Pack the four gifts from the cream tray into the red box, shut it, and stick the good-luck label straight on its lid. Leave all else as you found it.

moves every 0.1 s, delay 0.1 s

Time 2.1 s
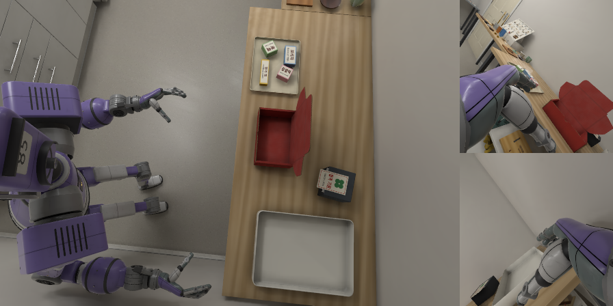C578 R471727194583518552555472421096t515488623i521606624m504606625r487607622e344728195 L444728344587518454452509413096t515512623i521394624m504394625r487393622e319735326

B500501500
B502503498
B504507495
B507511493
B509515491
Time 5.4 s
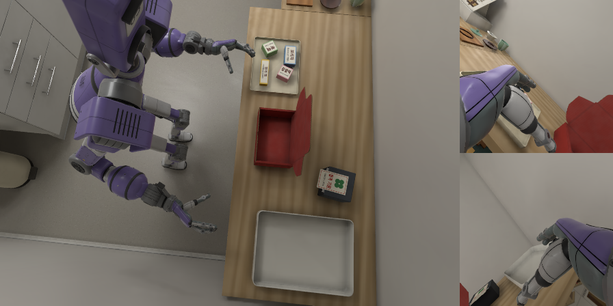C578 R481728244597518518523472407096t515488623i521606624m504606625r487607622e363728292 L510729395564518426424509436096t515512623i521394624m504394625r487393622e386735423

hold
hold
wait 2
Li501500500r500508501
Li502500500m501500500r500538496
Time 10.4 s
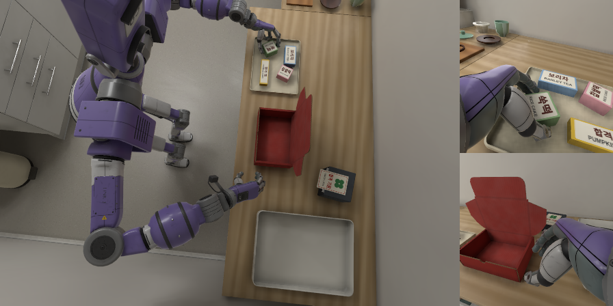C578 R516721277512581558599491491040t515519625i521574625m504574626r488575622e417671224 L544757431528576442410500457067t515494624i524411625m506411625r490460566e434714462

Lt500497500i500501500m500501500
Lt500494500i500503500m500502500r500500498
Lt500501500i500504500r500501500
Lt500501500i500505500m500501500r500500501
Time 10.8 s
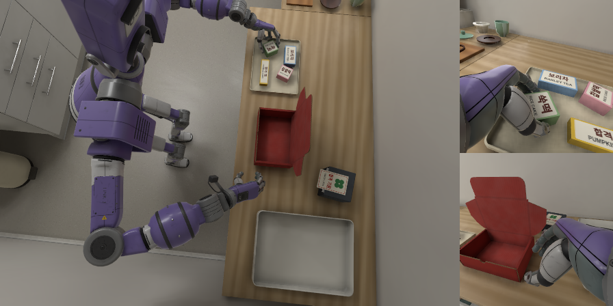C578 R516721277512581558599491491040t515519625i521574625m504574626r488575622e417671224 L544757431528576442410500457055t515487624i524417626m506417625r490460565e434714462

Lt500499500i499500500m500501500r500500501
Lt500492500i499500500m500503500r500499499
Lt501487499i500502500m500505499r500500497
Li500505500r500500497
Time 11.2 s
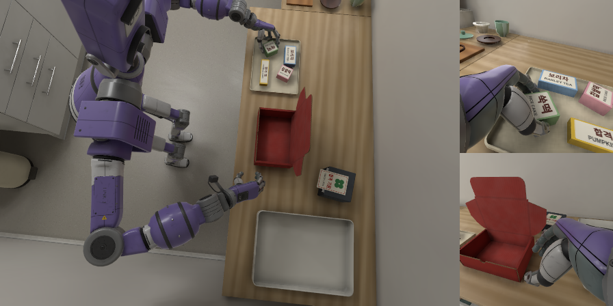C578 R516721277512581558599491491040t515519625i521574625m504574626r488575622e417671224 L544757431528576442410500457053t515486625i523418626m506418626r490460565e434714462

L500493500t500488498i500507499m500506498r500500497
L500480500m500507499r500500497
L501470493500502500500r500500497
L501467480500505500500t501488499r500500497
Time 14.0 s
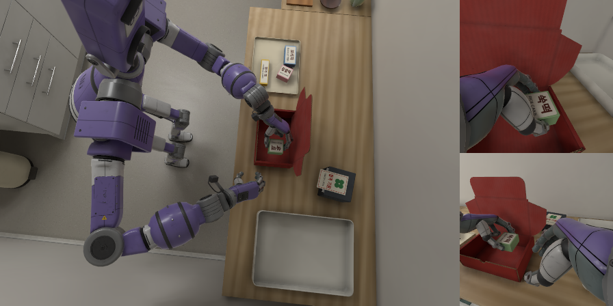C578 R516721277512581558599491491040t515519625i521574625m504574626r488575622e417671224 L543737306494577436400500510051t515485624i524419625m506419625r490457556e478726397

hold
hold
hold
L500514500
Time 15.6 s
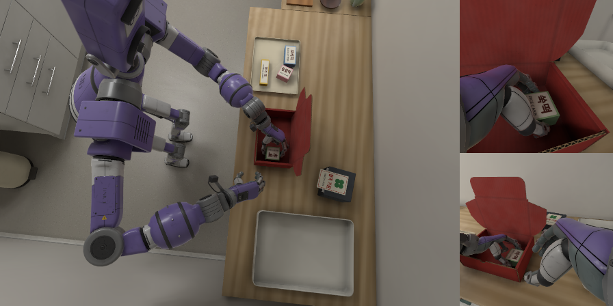C578 R516721277512581558599491491040t515519625i521574625m504574626r488575622e417671224 L544757305494577436400500509057t515489625i524416625m506416625r490457556e473730395

Lr500503506
Lr500502506
Lr500501505
hold
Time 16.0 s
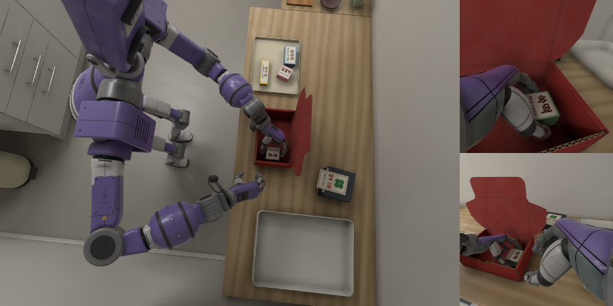C578 R516721277512581558599491491040t515519625i521574625m504574626r488575622e417671224 L544757305494577436400500509066t515494625i524413625m506413625r490460563e473730395

Lr500500502
hold
Lr500500501
L500498500
L500486500
L500471500
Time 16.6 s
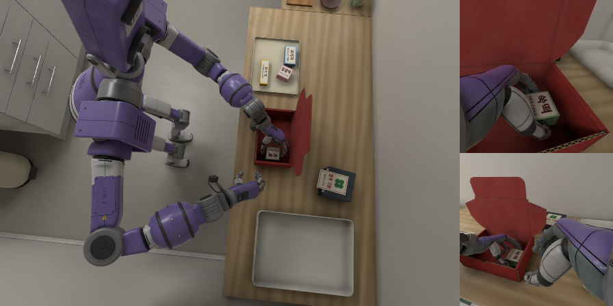C578 R516721277512581558599491491040t515519625i521574625m504574626r488575622e417671224 L543757305494577436400500509066t515494625i524413625m506413625r490460566e473730395

L500458503
L500452509t500503500i500497500m500497500
L501463526t500504500i500496500m500496500e511490524
L502479542e507492541
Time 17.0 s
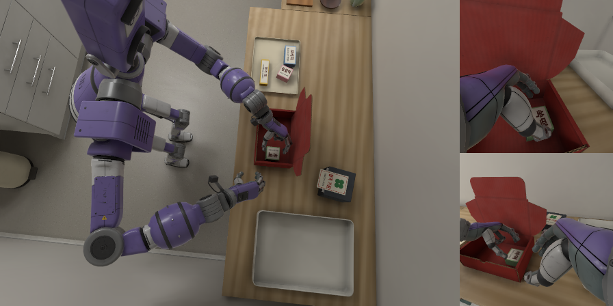C578 R516721277512581558599491491040t515519625i521574625m504574626r488575622e417671224 L543743306495577436400501509066t515494625i524413625m506412625r490460566e476727396

L503491554e500495548
L503497556e493497547
L504500556
L504500555
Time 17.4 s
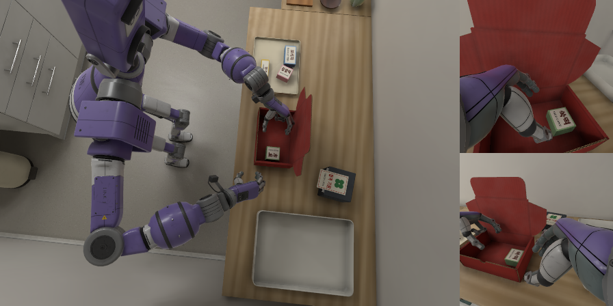C578 R516721277512581558599491491040t515519625i521574625m504574626r488575622e417671224 L544735327495577436400501509074t515498625i524409625m506409625r490460566e476725414

L504500555
L503500554
L505500555500502501500
L508501555501504500500
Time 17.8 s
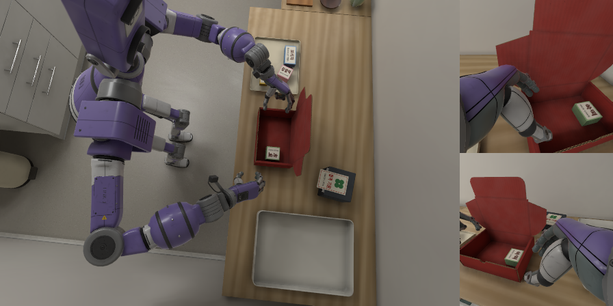C578 R516721277512581558599491491040t515519625i521574625m504574626r488575622e417671224 L545735350495577436400500509074t515498625i524409625m506409625r490460566e470722432

L512504554502506500500
L515506553503508499500
L520507551504511499500
L523509549505514499500
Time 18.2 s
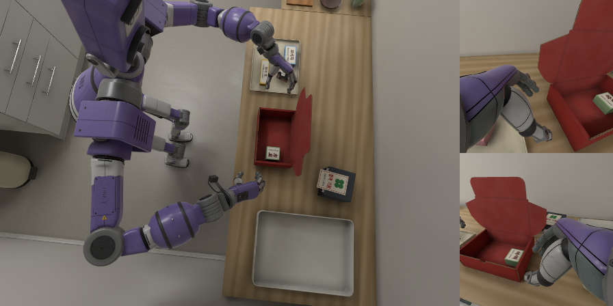C578 R516721277512581558599491491040t515519625i521574625m504574626r488575622e417671224 L549736373490578439401501517074t515498625i524409625m506409625r490460566e467716444

L525510548505516499500
L524511546506516498500
L521509539505514498500
L516508530504511498500
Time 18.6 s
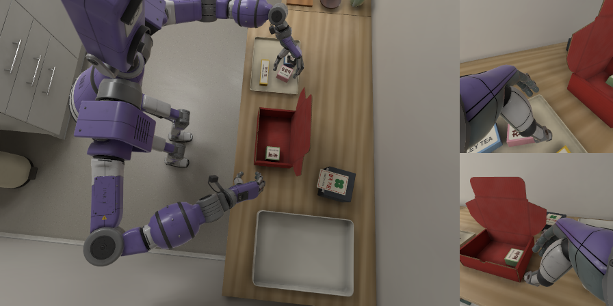C578 R516721277512581558599491491040t515519625i521574625m504574626r488575622e417671224 L558741393479582448407500538074t515498625i524409625m506409625r490460566e474709442

L509505517503506499500
L503502506
hold
hold
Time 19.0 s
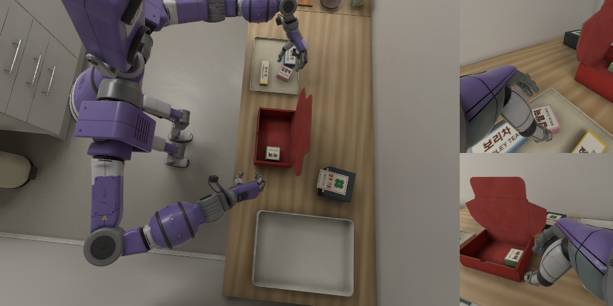C578 R516721277512581558599491491040t515519625i521574625m504574626r488575622e417671224 L562743402475584453412500547074t515498625i524409625m506409625r490460566e481705438

L499509498
L498518496
L497524494
L497525494t500498500i500503500m500503500
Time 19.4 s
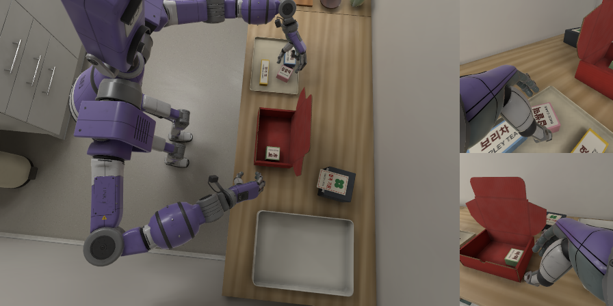C578 R516721277512581558599491491040t515519625i521574625m504574626r488575622e417671224 L562746401475585453412500547074t515498625i524409625m506409625r490460566e480706437

L498523496t500497500i500502500m500502500
L499518498t500492500i500504500m500504499r500500498
L499511500t501500500i500501500m500501500r500499500
L500504500t500501500r500500501
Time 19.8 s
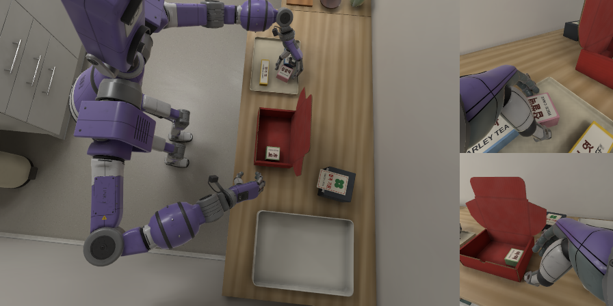C578 R516721277512581558599491491040t515519625i521574625m504574626r488575622e417671224 L561755399475585453412500547069t515496625i524411625m506411625r490460566e480710434

Lt500502500r500500501
Lt500498500i500503500m500503500
Lt500492500i500509500m500509500
Lt500493500i500506500m500507500
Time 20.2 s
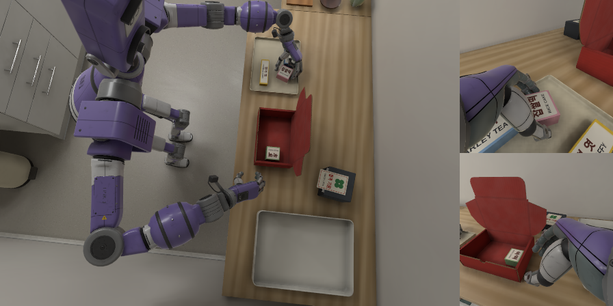C578 R516721277512581558599491491040t515519625i521574625m504574626r488575622e417671224 L561757399475585453412500547067t515494625i524413625m506412625r490460566e480710434

Li500502500m500502500r500500499
Lt500492499i500504500m500503499r500500497
Lt500489499i499506500m500505499
L500497500r500500497
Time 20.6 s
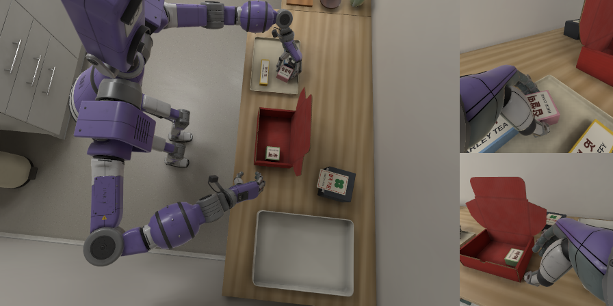C578 R516721277512581558599491491040t515519625i521574625m504574626r488575622e417671224 L561757399475585453412500547053t515487624i524419625m506419625r490460564e480710434

L500486500t501489499i499507499m500507499r500500497
L499473498500499500500i500507499
L494466488500495500500r500500497
L486467475500491500500t501488499e481502524
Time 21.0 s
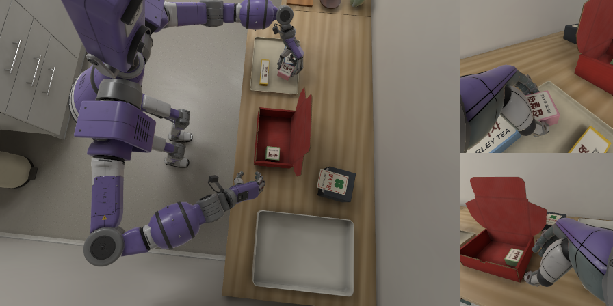C578 R516721277512581558599491491040t515519625i521574625m504574626r488575622e417671224 L561749398476585453411500546051t515487624i524420625m506420625r490460561e479709436

L479475463500486500500r500499497
L475481455499484500500
L475485450499484500500
L477487448499485500500r500499498
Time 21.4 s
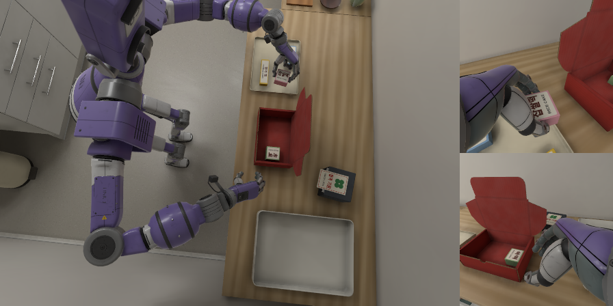C578 R516721277512581558599491491040t515519625i521574625m504574626r488575622e417671224 L553739382486585450404500527051t515487624i524421625m506420625r490459558e470711445

L481490447499487501500
L485493445498491501500
L490496444499495500500
L493499444500498500500
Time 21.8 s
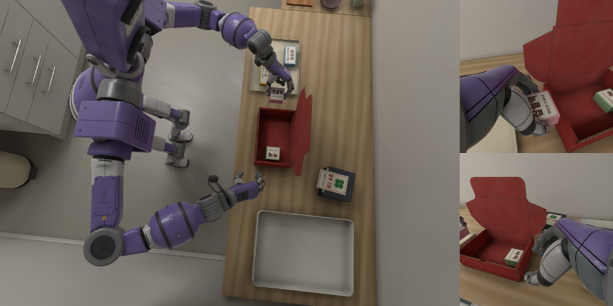C578 R516721277512581558599491491040t515519625i521574625m504574626r488575622e417671224 L546736360494585447401500511051t515487624i524421625m506420625r490458556e471716439

L496500444500499500500
L497501445
L496501444
L496502445
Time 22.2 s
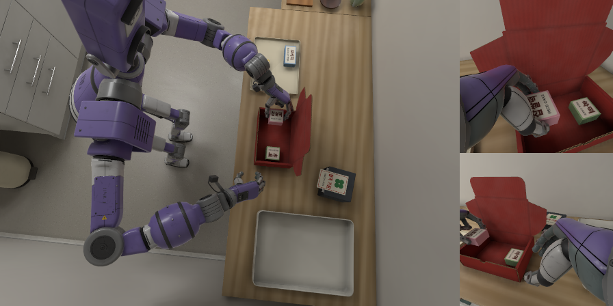C578 R516721277512581558599491491040t515519625i521574625m504574626r488575622e417671224 L545736339495585447400500510051t515487624i524421625m506420625r490458556e477721422

L496501443e511499455
L497501446e509496456
L497500452e506495460
L497501462e503496468
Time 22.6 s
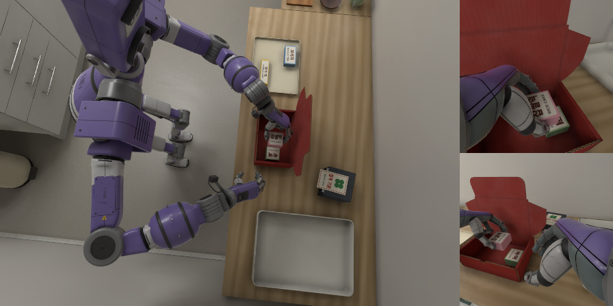C578 R516721277512581558599491491040t515519625i521574625m504574626r488575622e417671224 L543736313494585447400499510051t515487624i524421625m506420625r490458556e482720403

L498500478
L499500493
Lt502488499r500499500
hold
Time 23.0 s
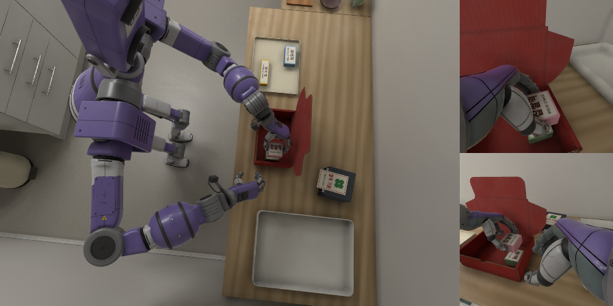C578 R516721277512581558599491491040t515519625i521574625m504574626r488575622e417671224 L543736305495585447400500510051t515487624i524421625m506420625r490458556e483719394

L500502500
L501509500
L501517500
L501522500
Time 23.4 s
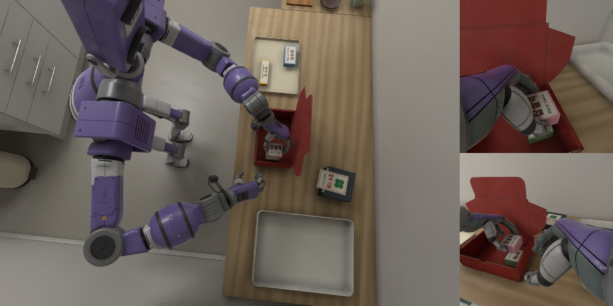C578 R516721277512581558599491491040t515519625i521574625m504574626r488575622e417671224 L543739305495585447400500509051t516487625i524421625m506420625r490457556e483720394

L501522500
L501519500
L500515500t501491499i500504500m500504500
L500507500t500497500i500501500m500501500
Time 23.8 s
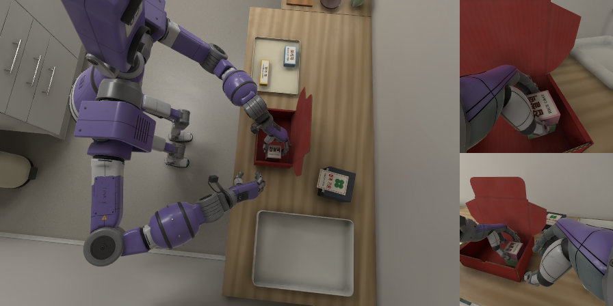C578 R516721277512581558599491491040t515519625i521574625m504574626r488575622e417671224 L544748305495585447400500510051t516487625i524421625m506420625r490457556e480723394

L500502500t500501500i500499500m500499500
Lt500501500i500499500
Lt500502500i500498500m500498500
Lt500502500i500498500m500498500
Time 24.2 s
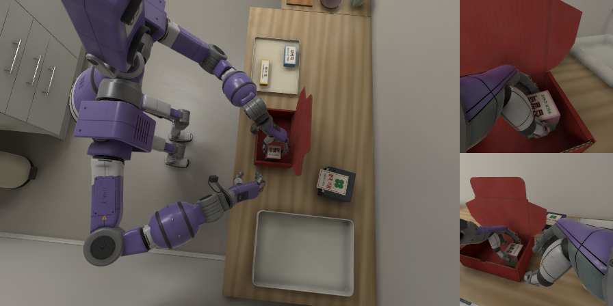C578 R516721277512581558599491491040t515519625i521574625m504574626r488575622e417671224 L544749305495585447400500510055t515489625i524419625m506419625r490457556e480723394

Lt500505500i500495500m500495500r500501502
Li500495500m500495500r500501505
Lr500503506
Lr500502506
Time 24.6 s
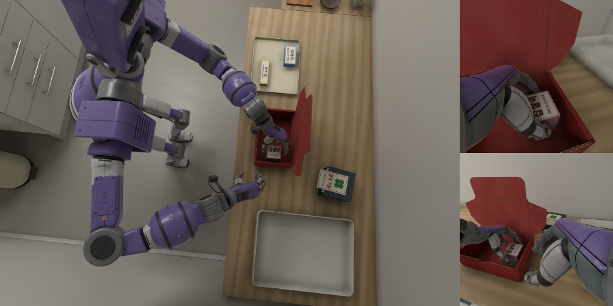C578 R516721277512581558599491491040t515519625i521574625m504574626r488575622e417671224 L544749305495585447400500510064t515493625i524414625m506414625r490458559e480723394

Lr500501505
hold
Lr500500502
hold
hold
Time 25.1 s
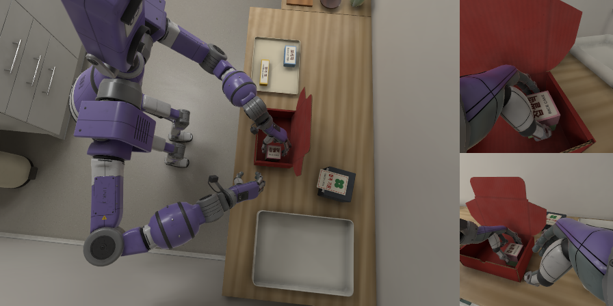C578 R516721277512581558599491491040t515519625i521574625m504574626r488575622e417671224 L544749305495585447400500510066t515494625i524413625m506413625r490460566e480723394

L499486500
L499472503
L500467518t500495500i500503500m500502500e509491516
L501472535t500499500i500501500m500501500e507493530
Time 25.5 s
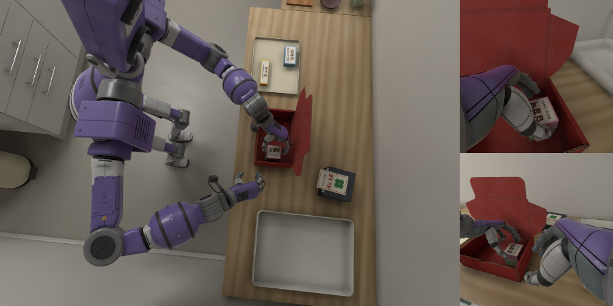C578 R516721277512581558599491491040t515519625i521574625m504574626r488575622e417671224 L543741306495585447400500509065t515494625i524413625m506413625r490460566e481722395

L503484548e501497540
L504493554
L503499555
L503500555
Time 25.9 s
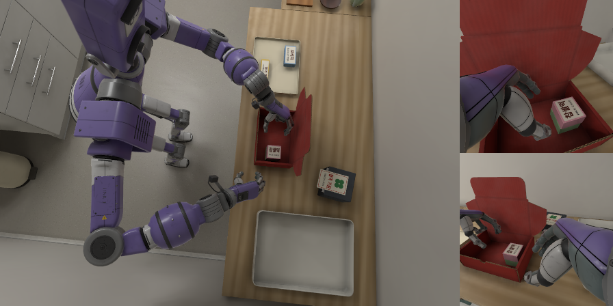C578 R516721277512581558599491491040t515519625i521574625m504574626r488575622e417671224 L544735326495585447400500509063t515493625i524414625m506414625r490460566e481721410

L504500556
L504499555
L504500555e486489542
L505500556501500500500
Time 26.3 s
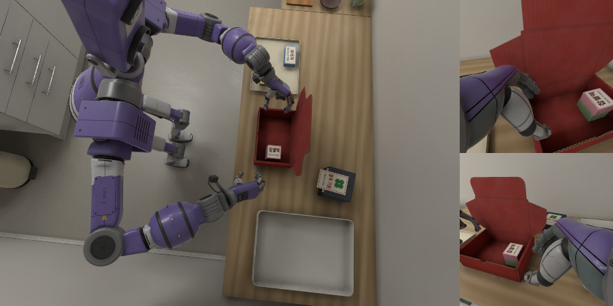C578 R516721277512580558599491491040t515519625i521574625m504574626r488575622e417671224 L545735349495585447400500509063t515493625i524414625m506414625r490460566e475720428

L508501555503500500500
L511502553504500500500
L515504553506500500500
L517505552507500500500
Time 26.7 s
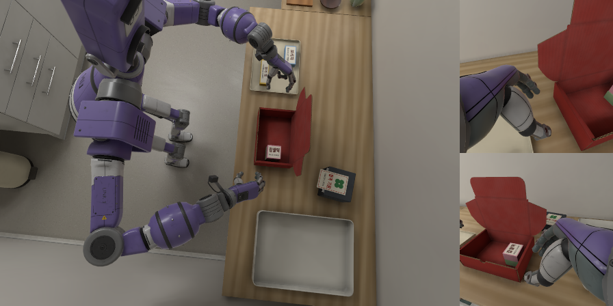C578 R516721277512581558599491491040t515519625i521574625m504574626r488575622e417671224 L548736373495587451400500509063t515493625i524414625m506414625r490460566e469714443

L519505551508500499500
L520506551510499499500
L521506549510499499500
L522506550510500499500
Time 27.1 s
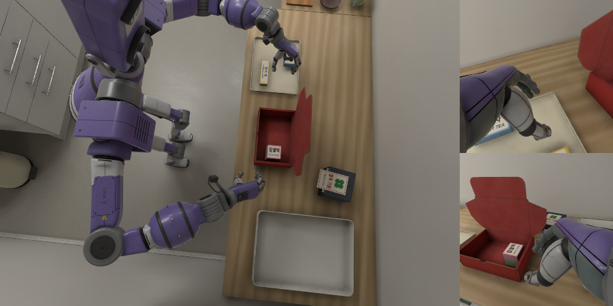C578 R516721277512581558599491491040t515519625i521574625m504574626r488575622e417671224 L556738395496592462400500509063t515493625i524414625m506414625r490460566e468709449

L521506550510500499500
L520506549510499499500
L518505542508499499500
L515505533507500499500
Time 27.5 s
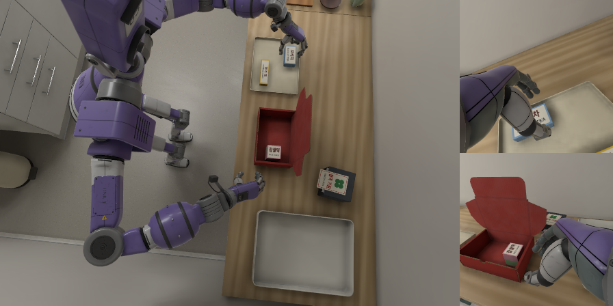C578 R516721277512581558599491491040t515519625i521574625m504574626r488575622e417671224 L564741416497597475400499508063t515493625i524414625m506414625r490460566e470704450

L508503519504500499500
hold
L500500501
hold
